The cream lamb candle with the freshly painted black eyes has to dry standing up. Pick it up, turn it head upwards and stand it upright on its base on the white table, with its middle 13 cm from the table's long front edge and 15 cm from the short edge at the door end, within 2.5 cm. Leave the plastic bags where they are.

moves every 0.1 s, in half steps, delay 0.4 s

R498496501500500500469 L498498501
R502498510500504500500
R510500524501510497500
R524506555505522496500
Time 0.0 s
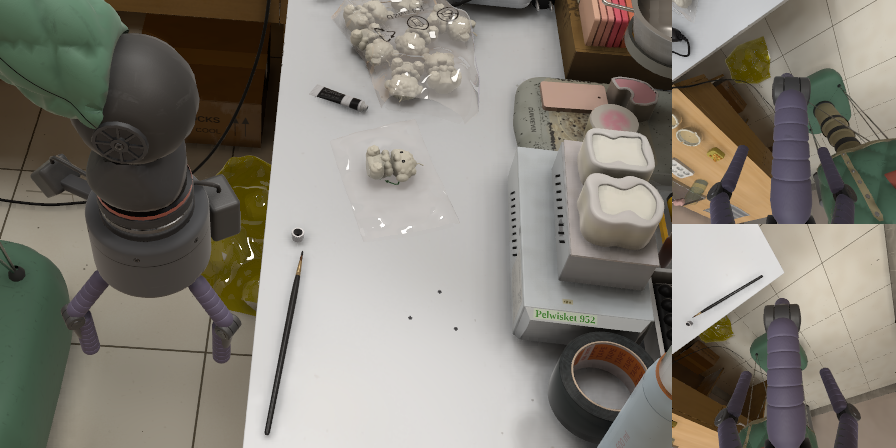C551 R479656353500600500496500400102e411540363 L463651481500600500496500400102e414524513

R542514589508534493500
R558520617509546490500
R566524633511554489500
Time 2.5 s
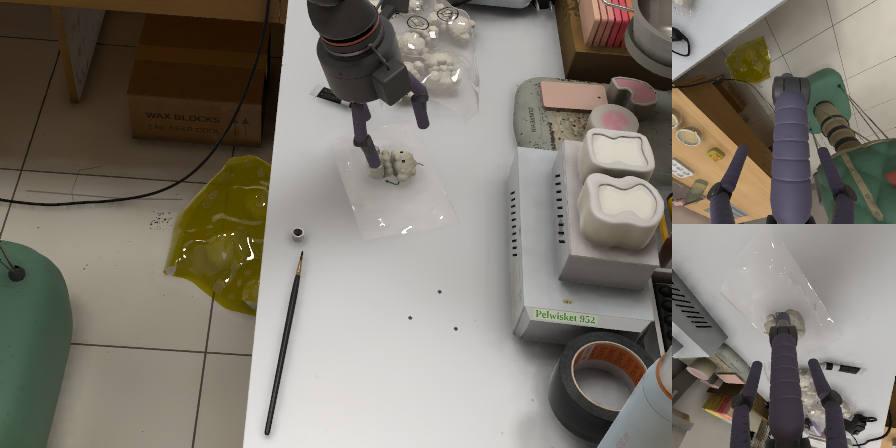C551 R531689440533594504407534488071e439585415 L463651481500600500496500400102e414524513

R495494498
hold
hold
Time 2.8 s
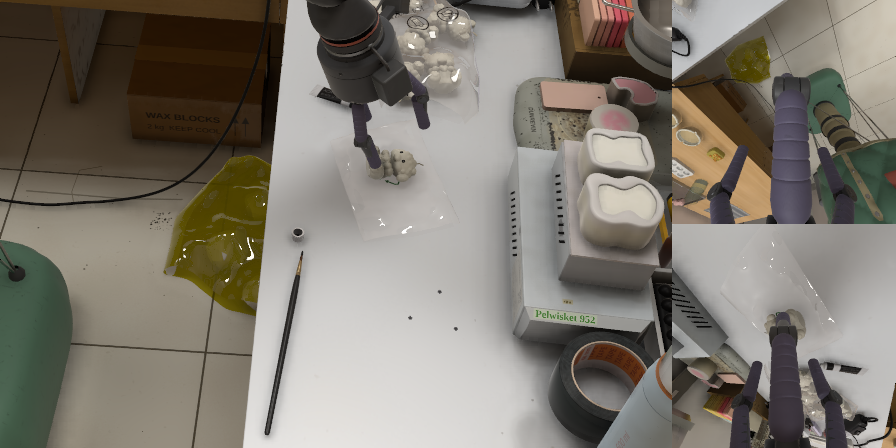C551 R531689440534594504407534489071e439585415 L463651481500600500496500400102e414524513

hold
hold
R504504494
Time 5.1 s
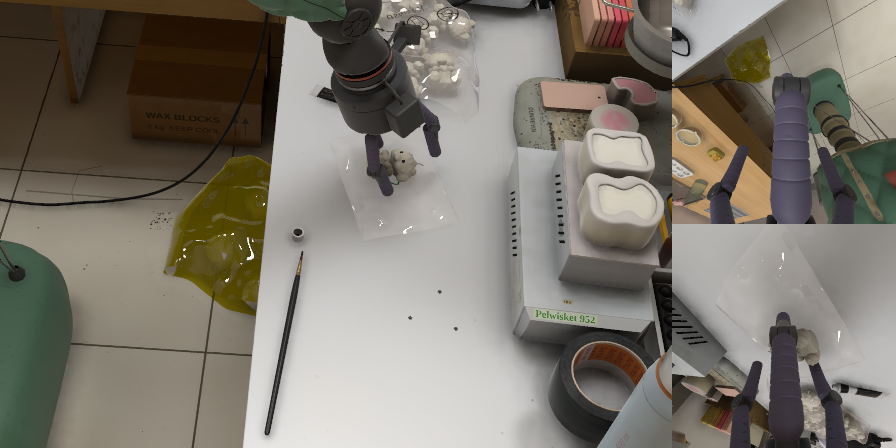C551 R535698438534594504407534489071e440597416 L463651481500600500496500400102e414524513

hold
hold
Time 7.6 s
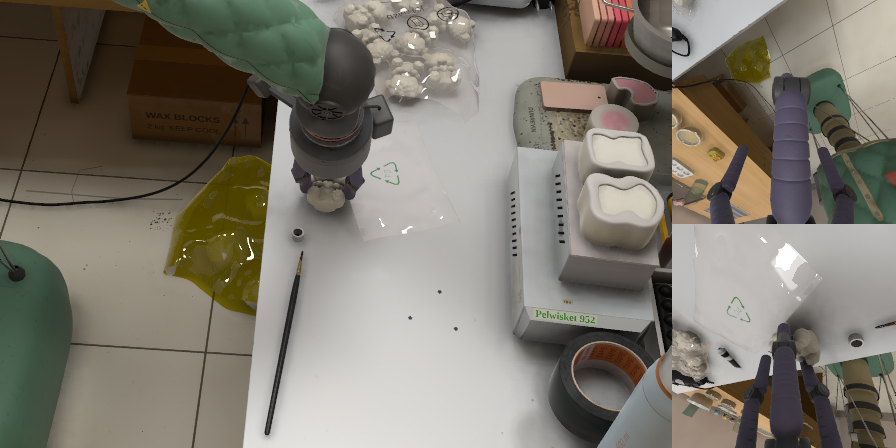C551 R515697428505594534488534407043e440588398 L463651481500600500496500400102e414524513

hold
hold
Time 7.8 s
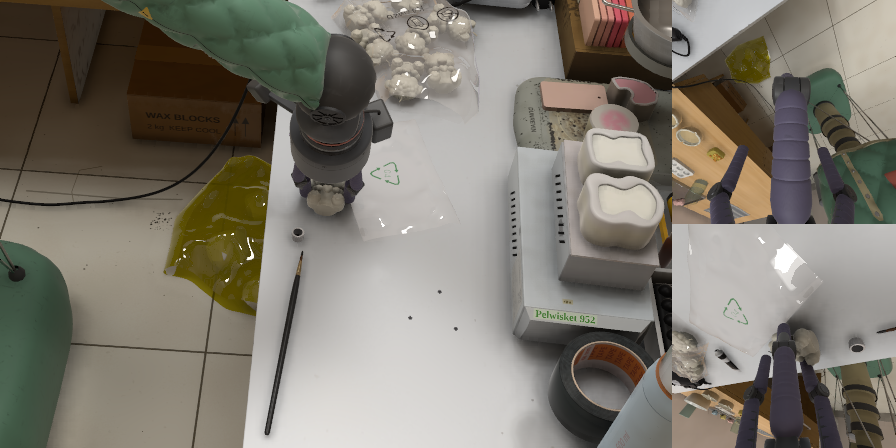C551 R515698428504594534488534407043e440590398 L463651481500600500496500400102e414524513

hold
R497496503492500501500
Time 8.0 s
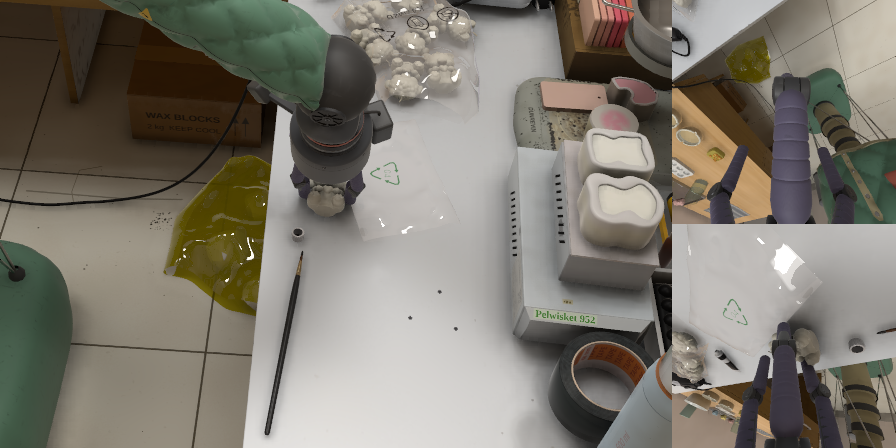C551 R515698428504594534488534407052e440590398 L463651481500600500496500400102e414524513

R498498505481500501500
R497502510465500505500
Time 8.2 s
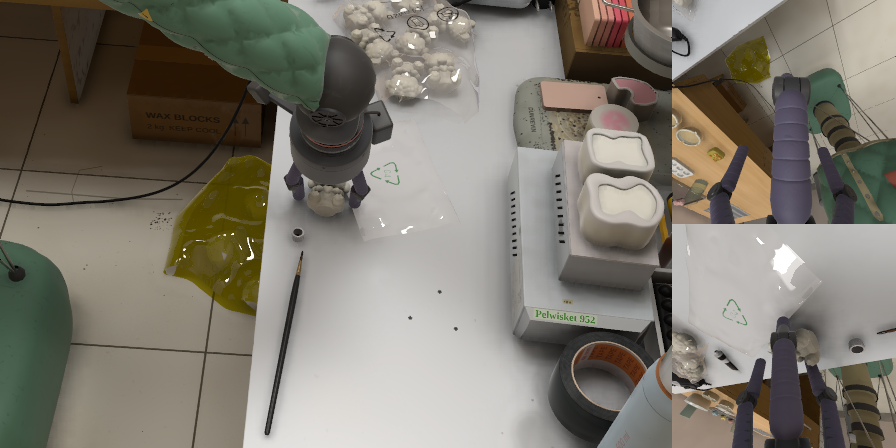C551 R515698428504594534488534407060e440590398 L463651481500600500496500400102e414524513

R498504512453500506500
R499502509445500507500
R500496504444500505500
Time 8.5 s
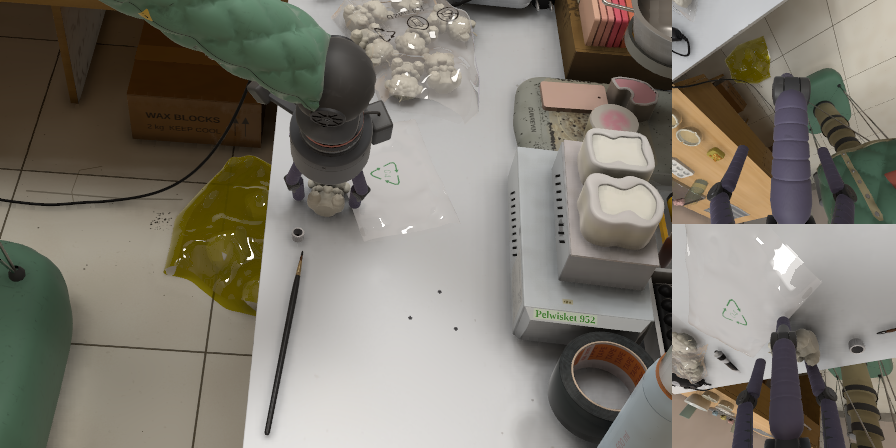C551 R515698428504594533488533407060e440590398 L463651481500600500496500400102e414524513

R501492502448500504500
R500492500458500504500
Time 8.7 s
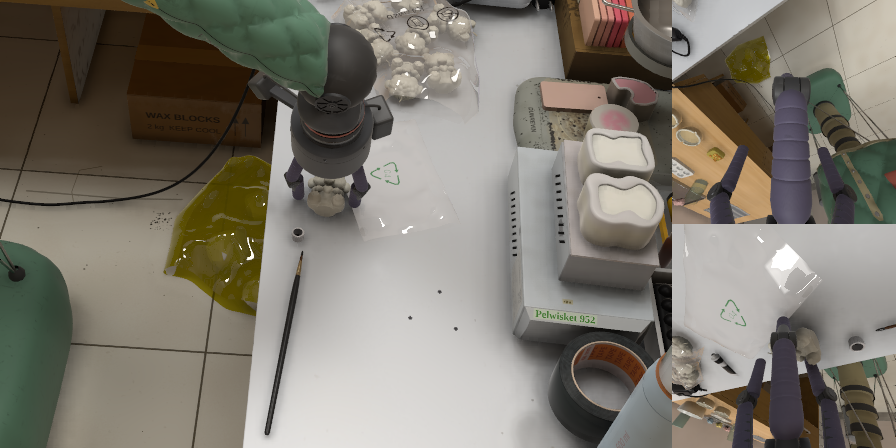C551 R515698429503596526488527404060e441590401 L463651481500600500496500400102e414524513

R498494501473500502500
R497496499
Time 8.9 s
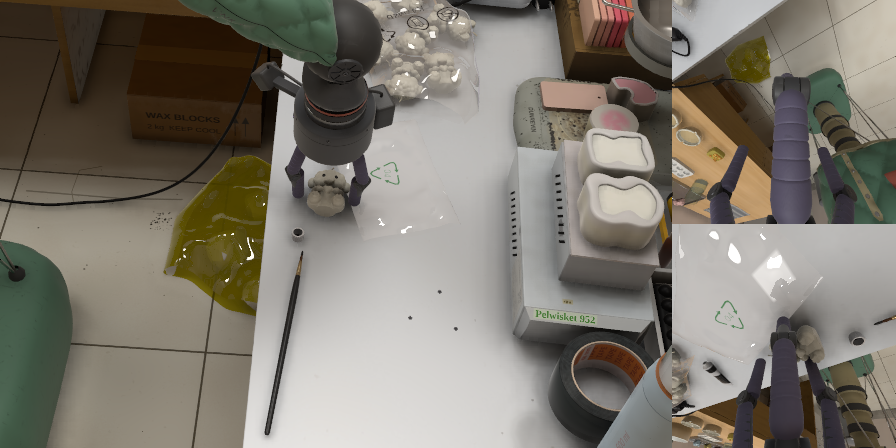C551 R515699430501599513487513402060e441591407 L463651481500600500496500400102e414524513

hold
R497494497497500499500
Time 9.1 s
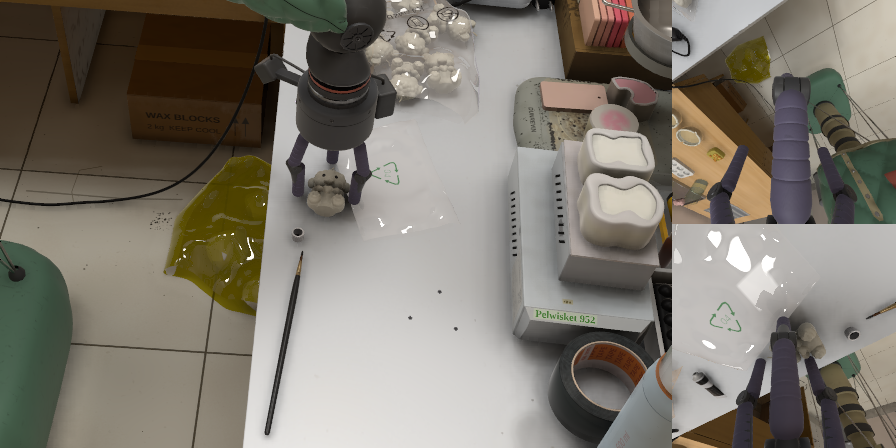C551 R515699430499600498487498401060e441593413 L463651481500600500496500400102e414524513

R496496500
hold
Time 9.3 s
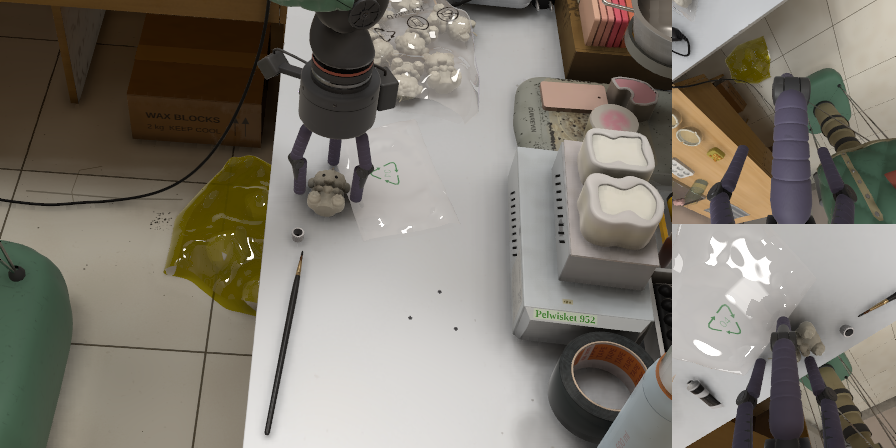C551 R515699430498599489488489401060e441596417 L463651481500600500496500400102e414524513

hold
R497496499500500500481
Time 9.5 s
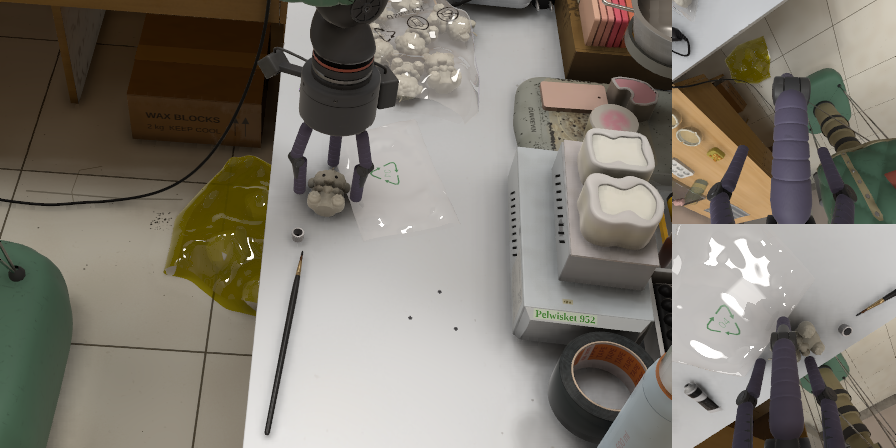C551 R515698430498599487488487402060e441597418 L463651481500600500496500400102e414524513

hold
hold
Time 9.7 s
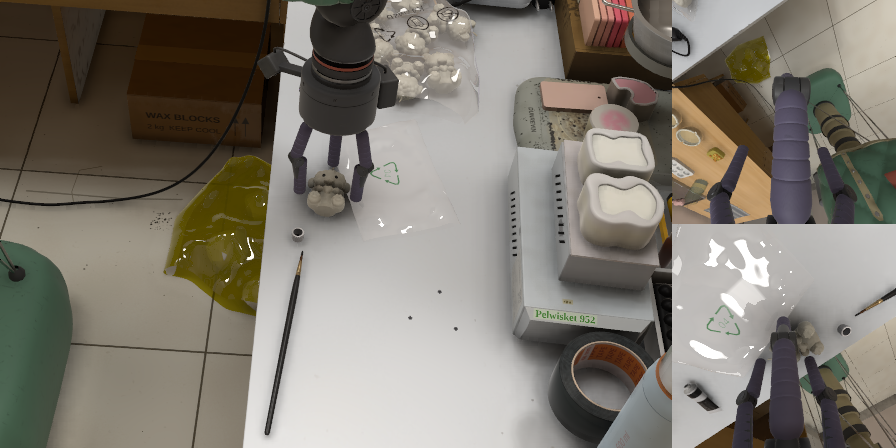C551 R515699430498599486488486402060e441597418 L463651481500600500496500400102e414524513

hold
hold
hold
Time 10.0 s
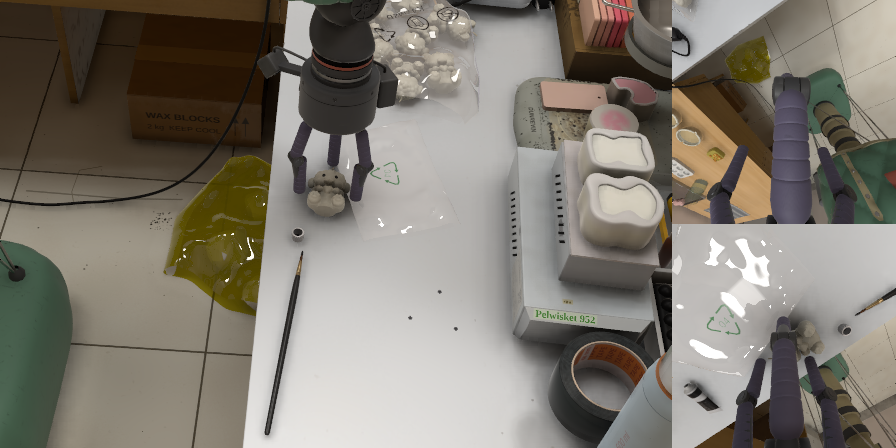C551 R515698430498599486488486402060e441597418 L463651481500600500496500400102e414524513

hold
hold
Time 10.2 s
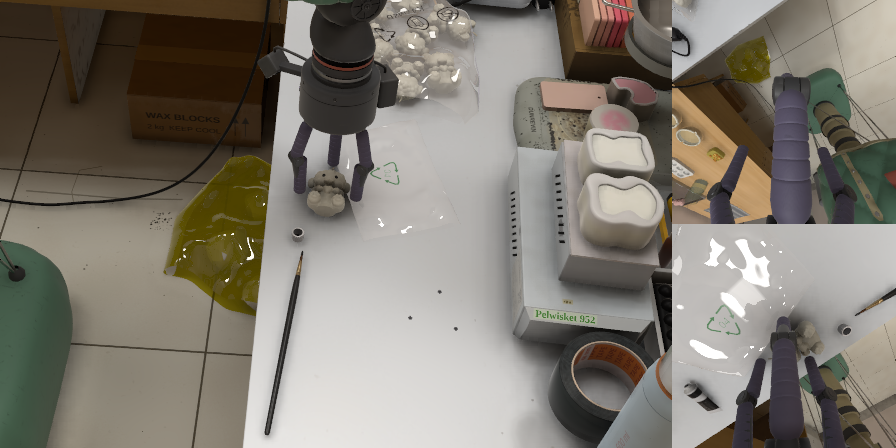C551 R515698430498599486488486402059e441597418 L463651481500600500496500400102e414524513

R497480497504502499494
R498466494509504494500
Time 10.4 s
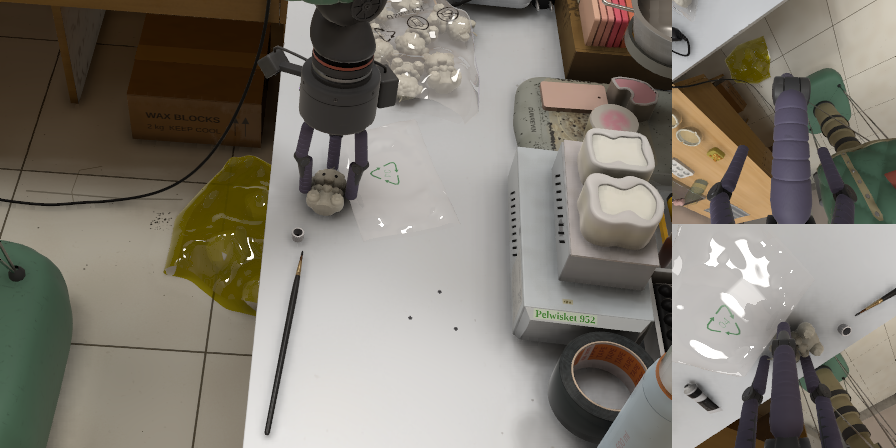C551 R515698430498599486488486402046e441597418 L463651481500600500496500400102e414524513

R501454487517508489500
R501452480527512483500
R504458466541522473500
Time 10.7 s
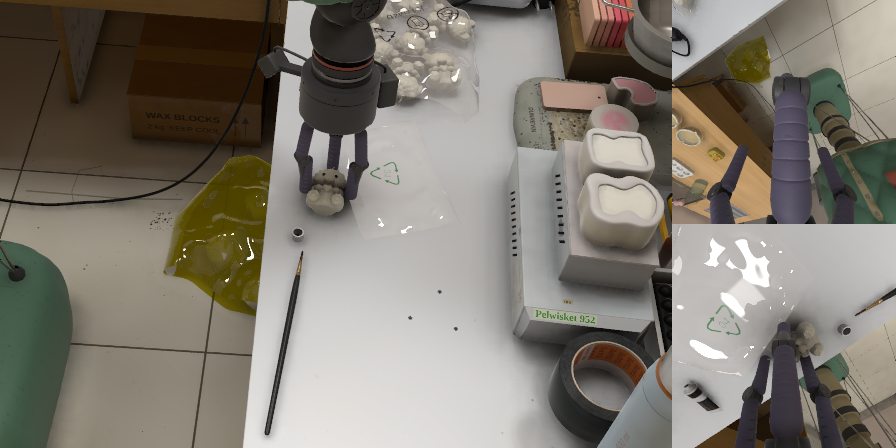C551 R515698430498599486488486402046e441597418 L463651481500600500496500400102e414524513

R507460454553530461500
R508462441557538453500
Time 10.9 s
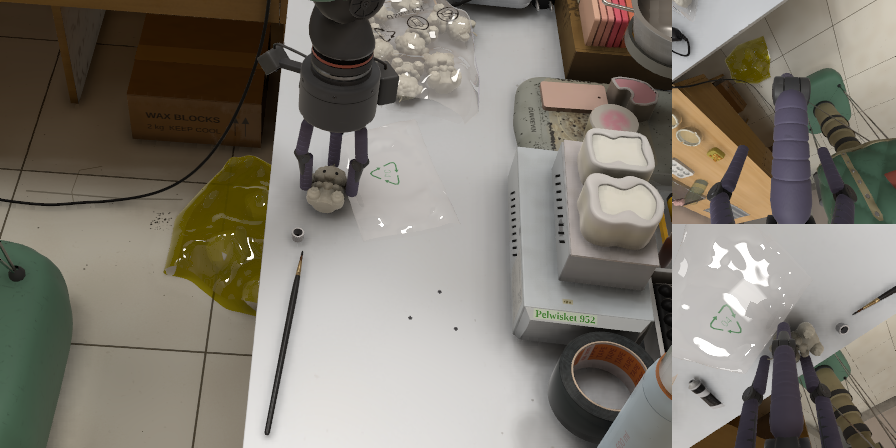C551 R515696430500599488486488402046e441594417 L463651481500600500496500400102e414524513

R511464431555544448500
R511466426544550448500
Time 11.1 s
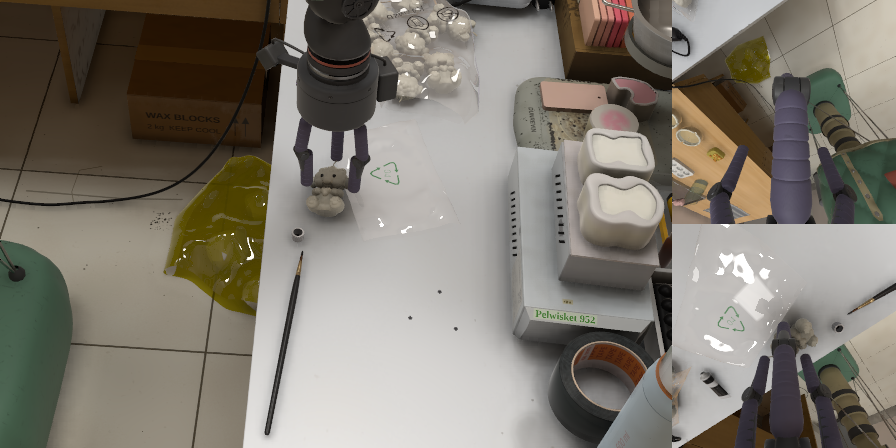C551 R515693428504600495483496402047e441587413 L463651481500600500496500400102e414524513

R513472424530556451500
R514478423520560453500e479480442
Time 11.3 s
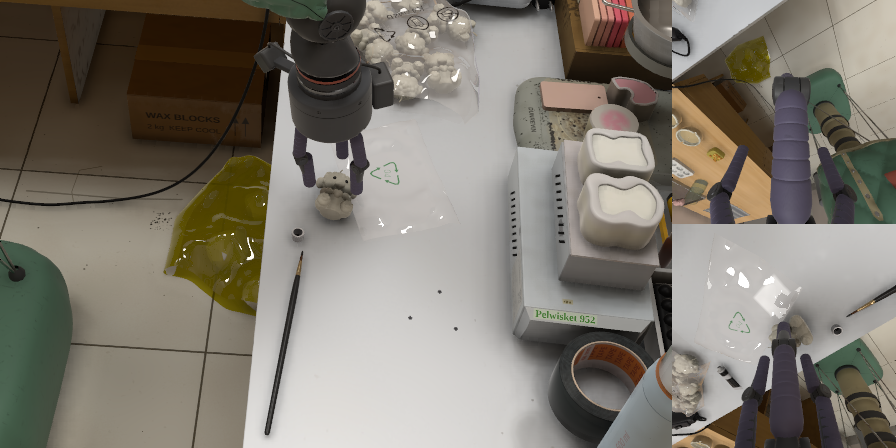C551 R516690425515599509475512404047e439579405 L463651481500600500496500400102e414524513

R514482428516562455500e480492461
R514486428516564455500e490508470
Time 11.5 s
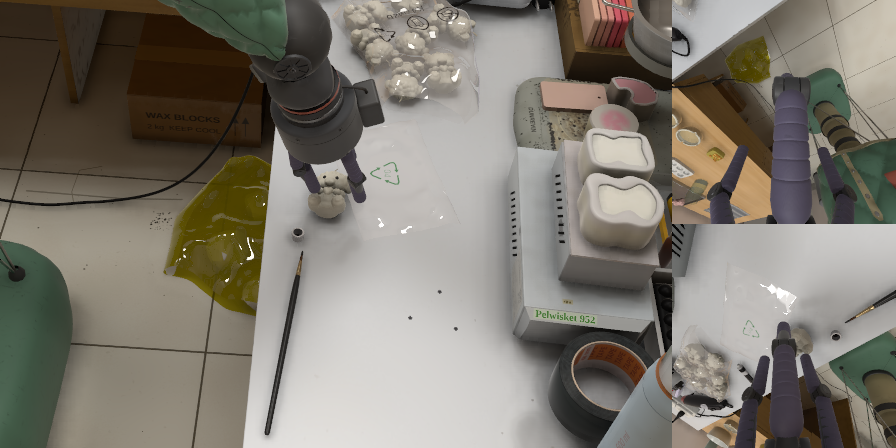C551 R517688420530593521467530410047e437573395 L463651481500600500496500400102e414524513

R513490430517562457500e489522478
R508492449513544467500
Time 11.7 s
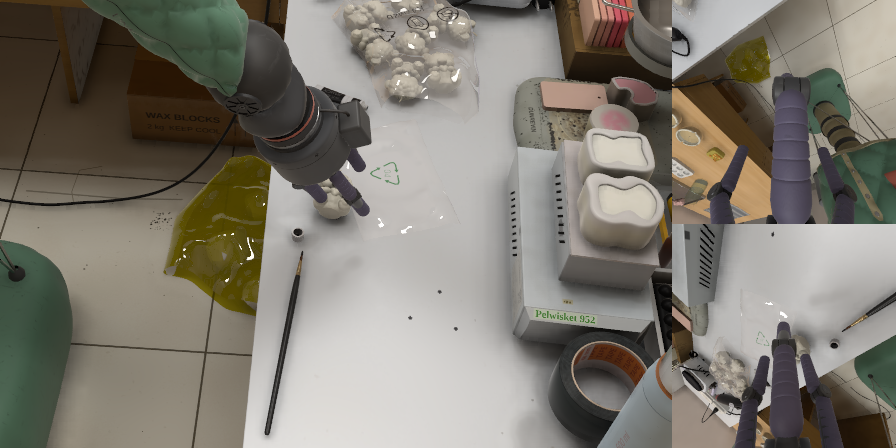C551 R518686414545587523459542419047e434569388 L463651481500600500496500400102e414524513

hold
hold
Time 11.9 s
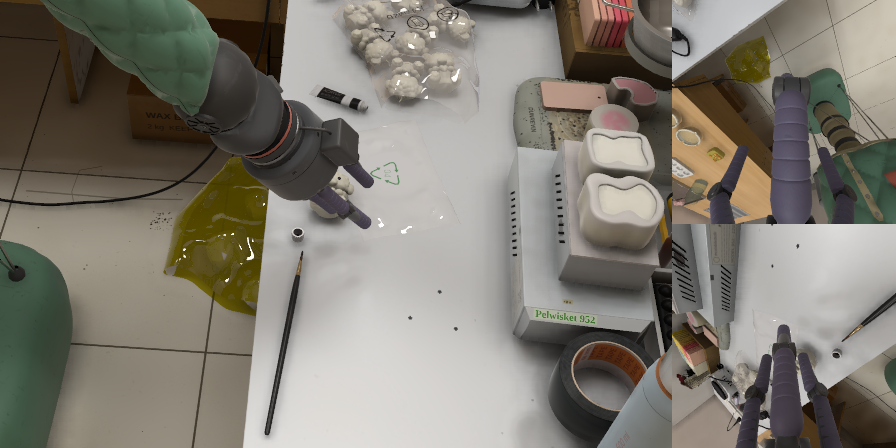C551 R520685409558580518452551429040e432567384 L463651481500600500496500400102e415524513

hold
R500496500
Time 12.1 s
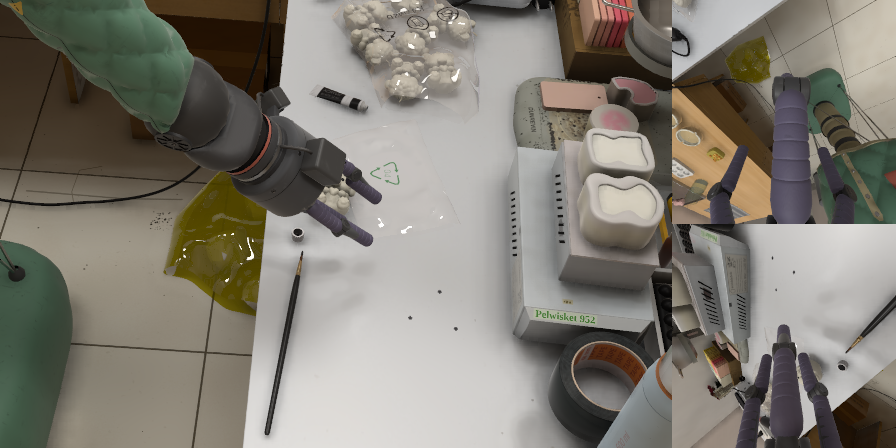C551 R521684403569572511447560440040e431568382 L463651481500600500496500400102e415524513

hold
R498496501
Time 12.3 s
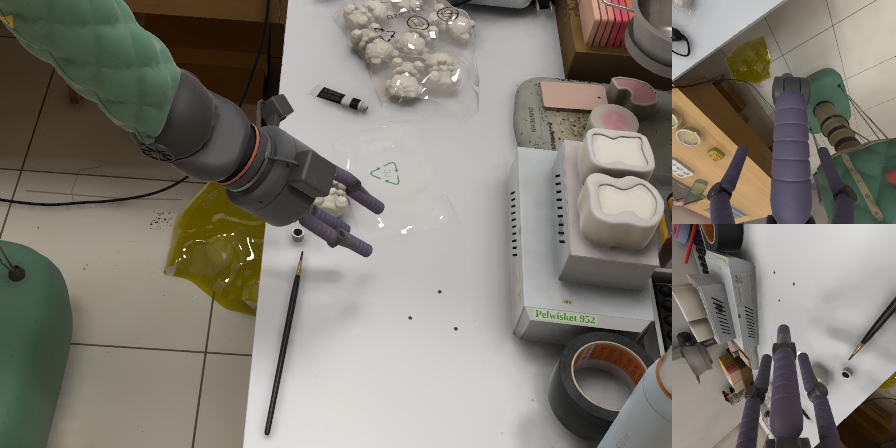C551 R521684401573568507447564444040e430570381 L463651481500600500496500400102e414524513

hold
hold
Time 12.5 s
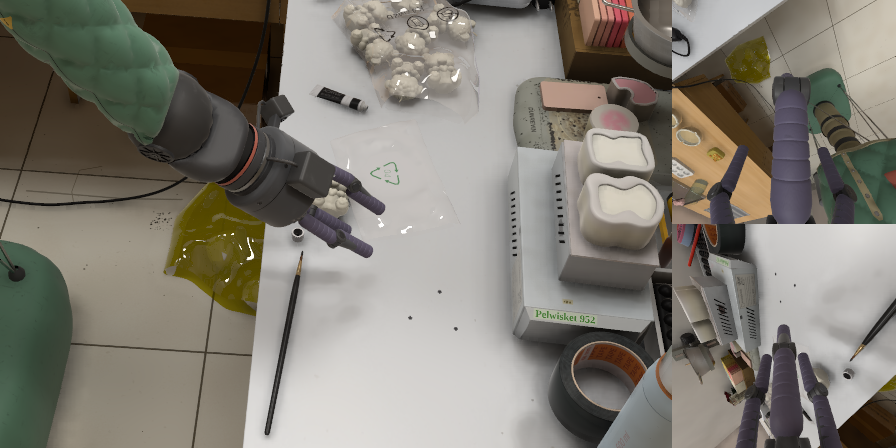C551 R521684401574567507447564445040e430570381 L463651481500600500496500400102e414524513

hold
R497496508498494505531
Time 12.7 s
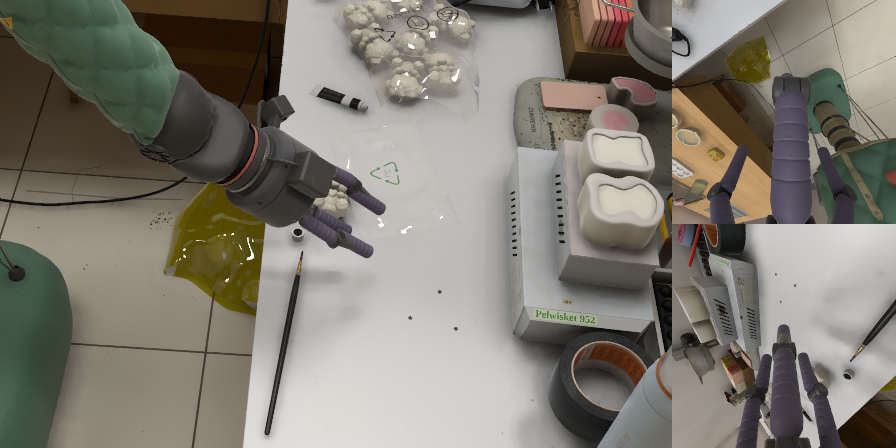C551 R521684401574567507447564445040e430570381 L463651481500600500496500400102e414524513

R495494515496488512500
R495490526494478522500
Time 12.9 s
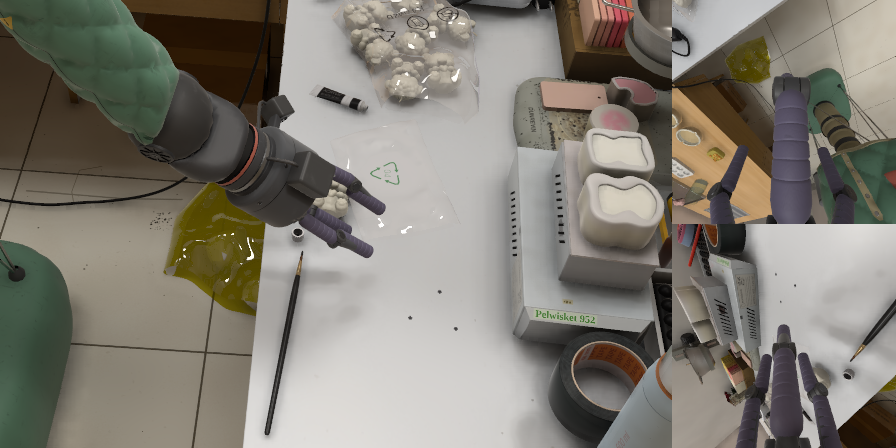C551 R521684401574567507447564445040e430570381 L463651481500600500496500400102e414524513

R494488533492468529500
R494488535491464532500
R497490529493468526500e523482504
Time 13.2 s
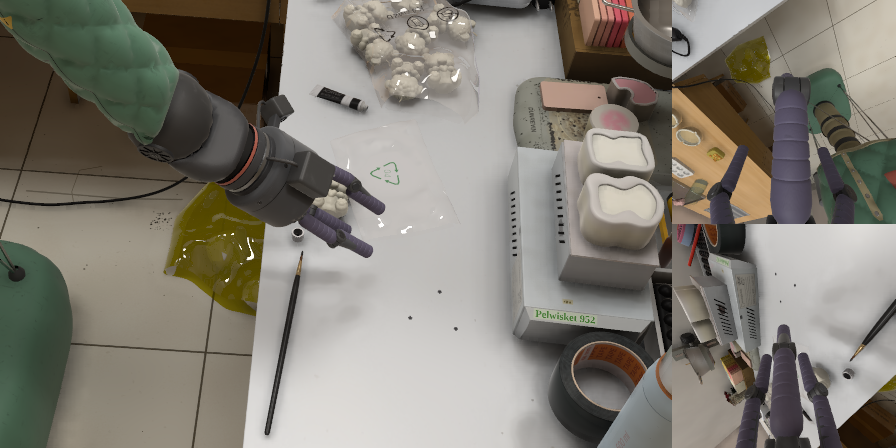C551 R521684401573568507447564444040e430570381 L463651481500600500496500400102e414524513

R498492522497476519500e530486499
R495494519499482513500e526490496
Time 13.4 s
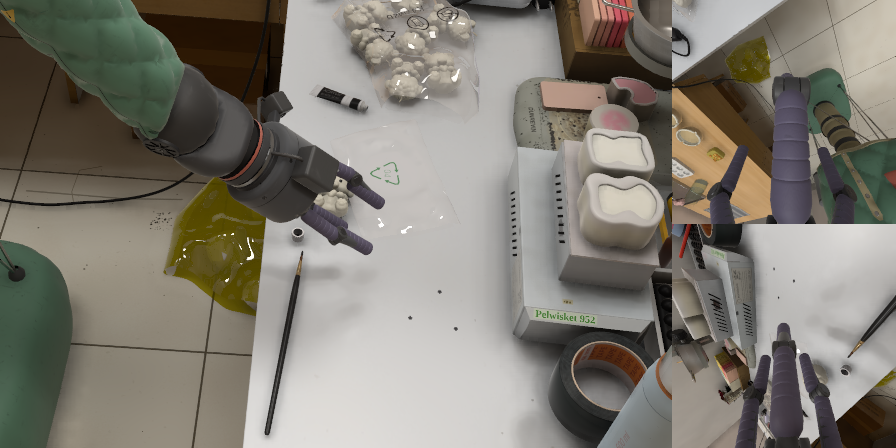C551 R521684403570571509446560441050e430568382 L463651481500600500496500400102e414524513

R491496516501486508500
R493494516500488506500
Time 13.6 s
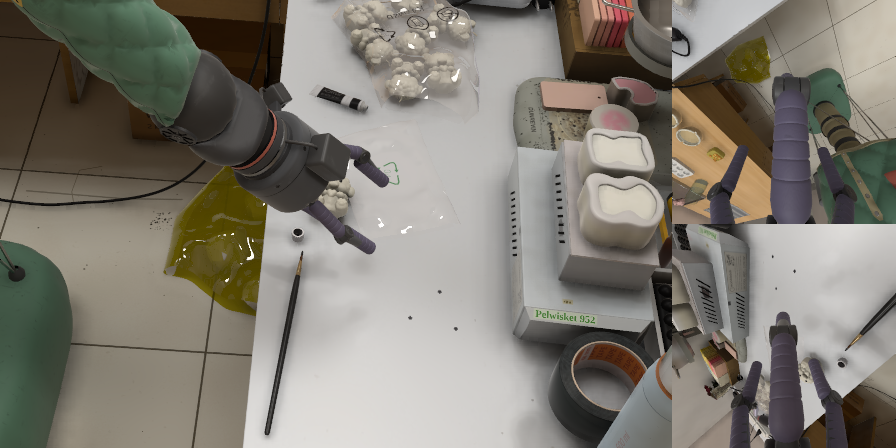C551 R521683405562577514448554434071e431567383 L463651481500600500496500400102e414524513

R494492513500490506500
R495494509499490507500
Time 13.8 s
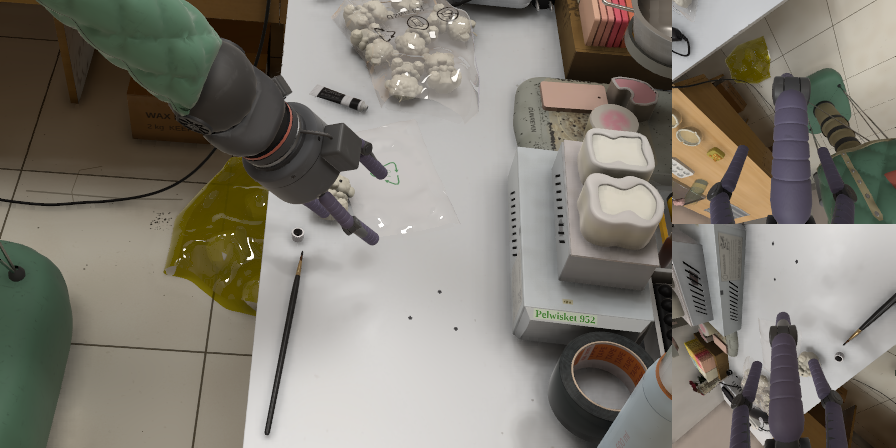C551 R521683407556581517450550430071e433565383 L463651481500600500496500400102e414524513

R494496507497490508500
R494498507497490510500
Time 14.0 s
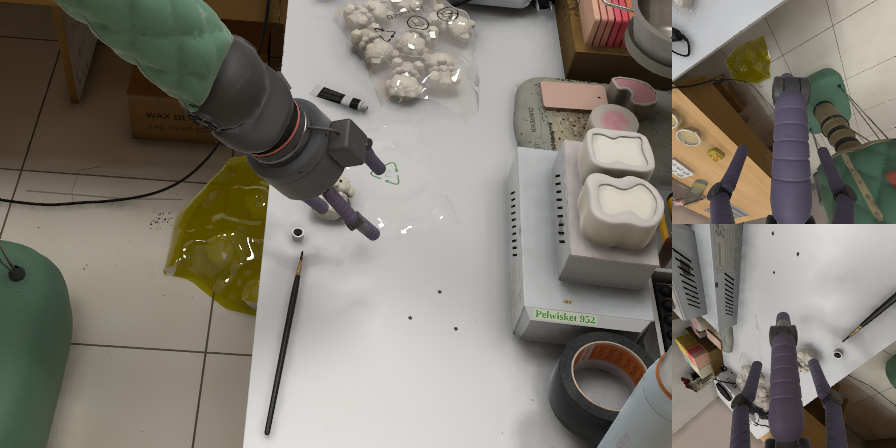C551 R520683409553583520451548428071e435564383 L463651481500600500496500400102e415524513

R495496509497490510500
R497494508497490508500
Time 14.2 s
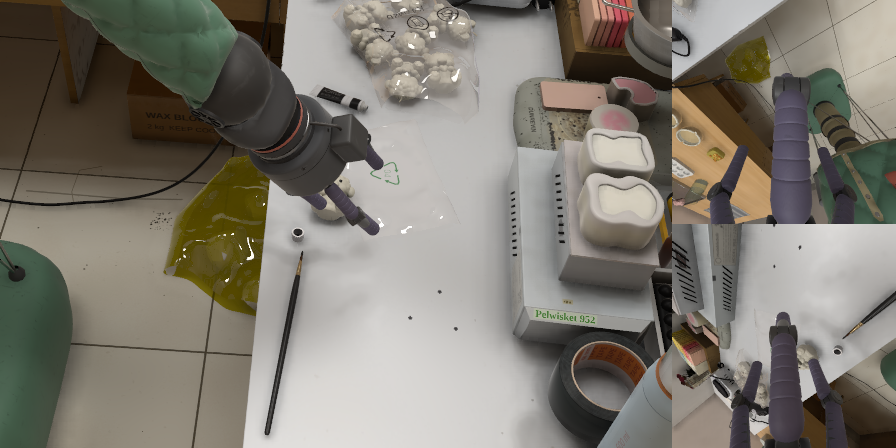C551 R520682410551583521452548426071e435564383 L463651481500600500496500400102e415524513

R497492510499490507500
R497494510499490507500
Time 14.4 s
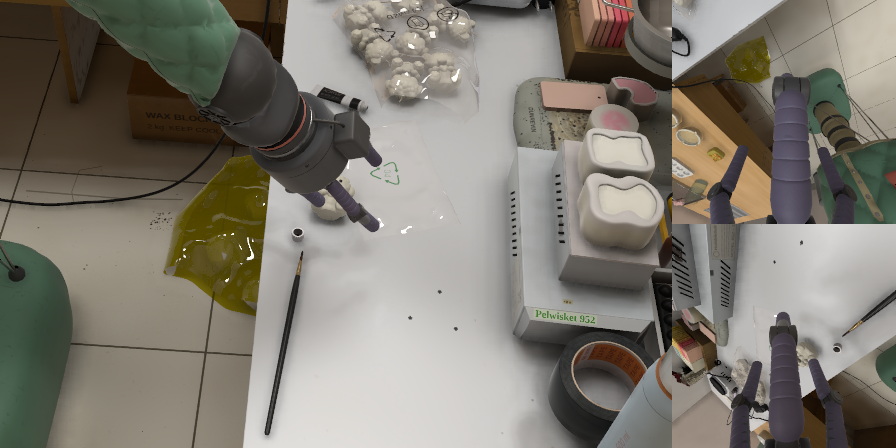C551 R520682411549584522454547425071e435564383 L463651481500600500496500400102e415524513

R496494517499482513500
R494492533498464527500
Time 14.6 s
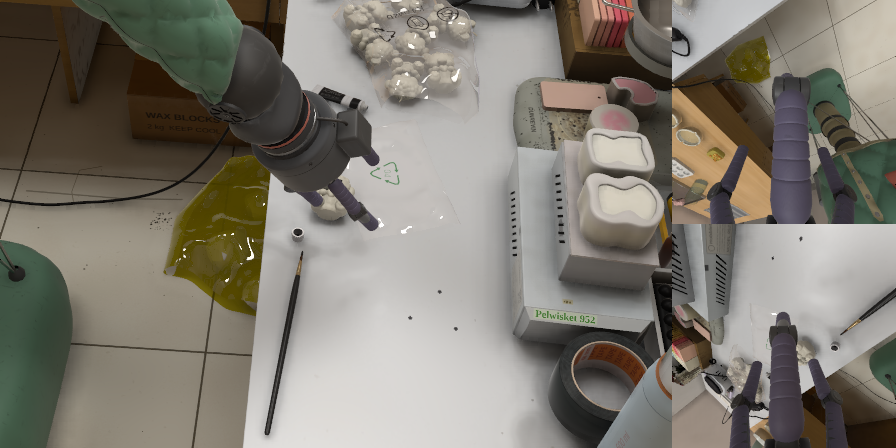C551 R519683411546586523454545423071e435564384 L463651481500600500496500400102e415524513

R490490549498446538500
R486490562499434546500
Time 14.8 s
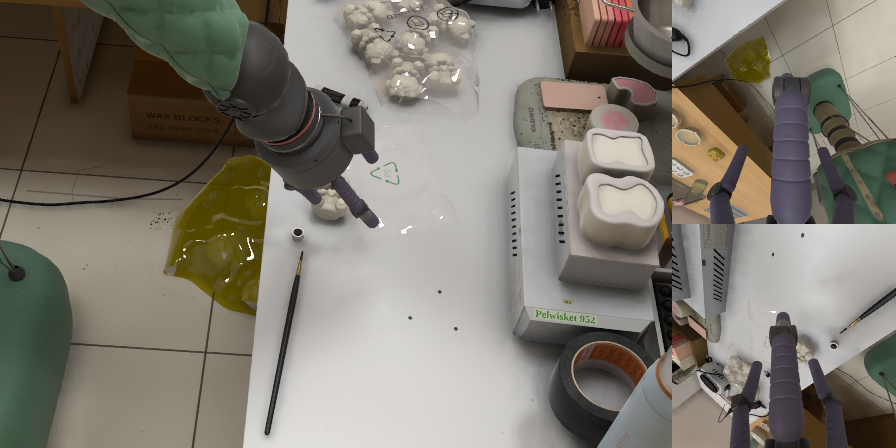C551 R519682412543587523456543422071e435564384 L463651481500600500496500400102e415524513

R485490564496438545500
R485494564482458535500
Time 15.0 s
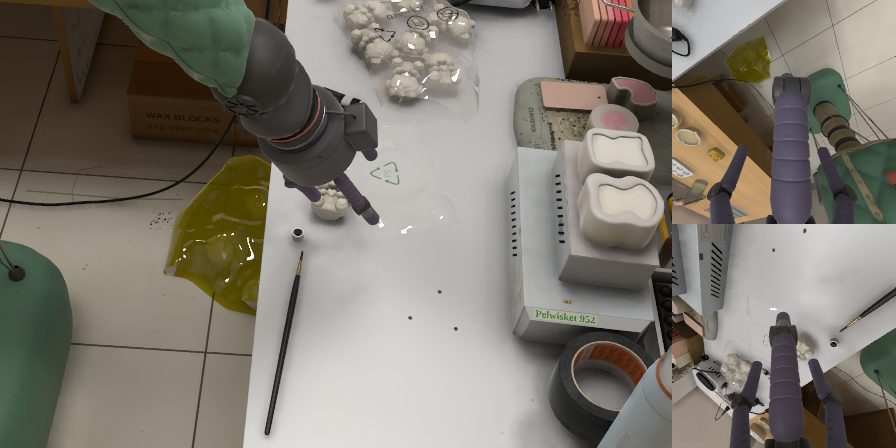C551 R519682413540588525457542420071e436564385 L463651481500600500496500400102e415524513

R484502558466478522500
R488514550451490511500
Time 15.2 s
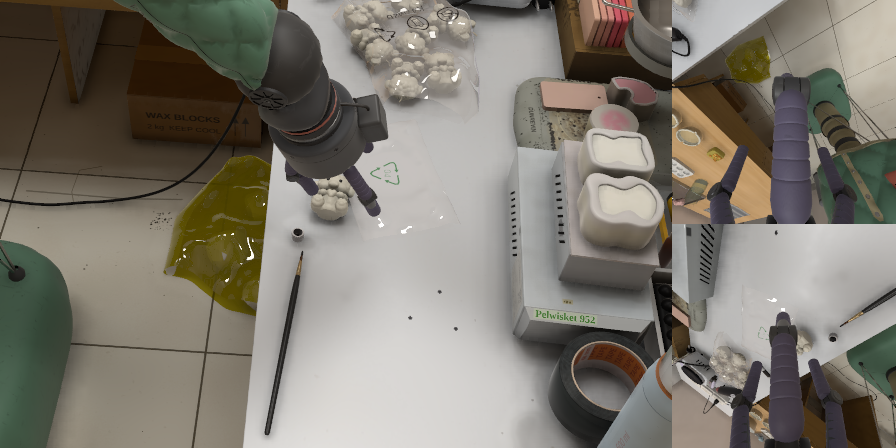C551 R519682416529591528464538415071e437567387 L463651481500600500496500400102e415524513

R492524538444496505500
R494526522441498504500
